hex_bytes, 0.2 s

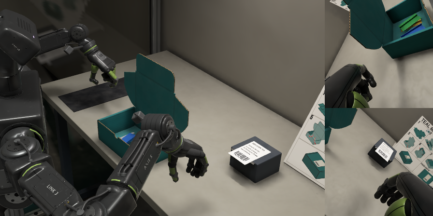R 61 806 1029, -1 100 0, 77 1 64, 37, tips 15 21 124, 21 73 125, 4 73 125, -13 73 122, -27 75 109. L -217 859 1629, 1 100 0, -91 1 42, 31, tips 16 -15 108, 16 -79 108, 7 -43 74, -10 -40 66, -21 -39 59. Base. Camera 960, 0 50 86, 100 -1 0

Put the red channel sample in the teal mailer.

7FF8068028008008009EC8008008008008008008008008008008008008008008005AB7A88438047FC5BCACE800800800800800800800800800800800800800800800800800800
